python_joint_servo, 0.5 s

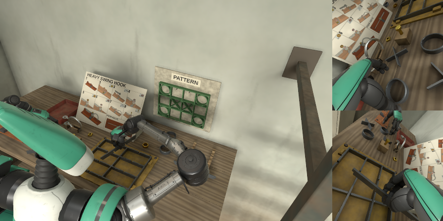R joints -38 131 68 115 117 -48 -12, 495 -50 84, 0 -1 -100, 35 94 -1, 0, tips 15 40 124, 23 55 125, 3 53 125, -9 40 60, -20 38 54. L joints 129 87 -103 96 119 -71 -49, 520 398 46, 0 0 -100, -58 82 0, 89, tips 15 5 125, 23 -99 125, 6 -98 125, -10 -40 66, -21 -39 59. Torso joints 101. Base. Camera -197 -429 851, 80 18 -57, 26 -96 6
right.servo_j([-0.660, 2.286, 1.179, 2.007, 2.044, -0.844, -0.202])
right.gripper.move(0.000)
right.move_thumb(0.015, 0.040, 0.124)
right.move_index(0.023, 0.055, 0.125)
right.move_middle(0.003, 0.053, 0.125)
right.move_ring(-0.009, 0.040, 0.060)
right.move_little(-0.020, 0.038, 0.054)
left.servo_j([2.246, 1.525, -1.795, 1.677, 2.074, -1.243, -0.859])
left.gripper.move(0.089)
left.move_thumb(0.015, 0.005, 0.125)
left.move_index(0.023, -0.099, 0.125)
left.move_middle(0.006, -0.098, 0.125)
left.move_ring(-0.010, -0.040, 0.066)
left.move_little(-0.021, -0.039, 0.059)
torso.move(0.101)
base.move(0.000, 0.000, 0.000)

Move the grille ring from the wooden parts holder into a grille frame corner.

right.servo_j([-0.732, 2.471, 1.210, 2.015, 2.061, -0.747, -0.241])
right.move_thumb(0.018, 0.065, 0.113)
right.move_index(0.021, 0.043, 0.120)
right.move_middle(0.005, 0.041, 0.119)
right.move_ring(-0.010, 0.040, 0.059)
left.servo_j([2.245, 1.525, -1.796, 1.678, 2.074, -1.241, -0.860])
